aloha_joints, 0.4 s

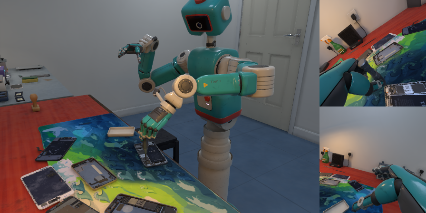R joints 55 38 5 140 57 -91 67, 356 -127 997, 45 66 -60, 88 -21 43, 63, tips 10 -8 81, 14 69 82, 3 70 83, -8 70 80, -19 69 68. L joints 107 59 -98 87 74 -48 58, 484 223 836, 14 -31 -94, -96 -28 -4, 5, tips 10 -19 82, 11 -40 83, 4 -30 43, -6 -28 37, -14 -27 35. Torso joints 205. Camera 745 728 1108, -49 -81 -31, -85 52 -1
[1.865, 1.026, -1.718, 1.515, 1.292, -0.834, 1.018, 0.08, 0.010, -0.019, 0.082, 0.011, -0.040, 0.083, 0.004, -0.030, 0.043, -0.006, -0.028, 0.037, -0.014, -0.027, 0.035, 0.959, 0.664, 0.085, 2.444, 0.991, -1.595, 1.163, 1.00, 0.010, -0.008, 0.081, 0.014, 0.069, 0.082, 0.003, 0.070, 0.083, -0.008, 0.070, 0.080, -0.019, 0.069, 0.068, 0.205]

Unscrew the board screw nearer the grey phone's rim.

[1.720, 0.910, -1.500, 1.067, 1.962, -0.968, -0.140, 0.00, 0.011, -0.029, 0.079, 0.012, -0.029, 0.079, 0.004, -0.030, 0.043, -0.006, -0.028, 0.037, -0.014, -0.027, 0.035, 0.956, 0.664, 0.086, 2.445, 0.990, -1.594, 1.162, 1.00, 0.010, -0.008, 0.081, 0.014, 0.069, 0.082, 0.003, 0.070, 0.083, -0.008, 0.070, 0.080, -0.019, 0.069, 0.068, 0.205]
